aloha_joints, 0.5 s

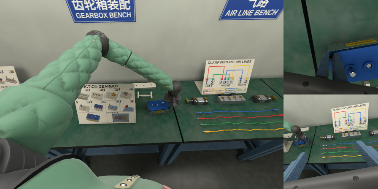R joints -14 47 68 135 -81 92 -10, 420 -583 1372, 77 40 -50, 46 -89 1, 110. L joints 90 18 -122 98 -96 58 -97, 698 -41 887, 0 0 -100, -2 100 0, 9. Torso joints 836. Base. Head 16 47. Camera 137 16 1594, 65 19 -74, 28 -96 -1
[1.563, 0.313, -2.122, 1.715, -1.676, 1.016, -1.687, 0.08, -0.240, 0.816, 1.193, 2.365, -1.418, 1.603, -0.171, 1.00, 0.836, 0.000, 0.000, 0.000, 0.279, 0.820]

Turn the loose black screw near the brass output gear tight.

[1.578, 0.300, -2.153, 1.711, -1.668, 0.988, -2.780, 0.00, -0.244, 0.804, 1.191, 2.368, -1.423, 1.602, -0.180, 1.00, 0.841, 0.000, 0.000, 0.000, 0.278, 0.820]
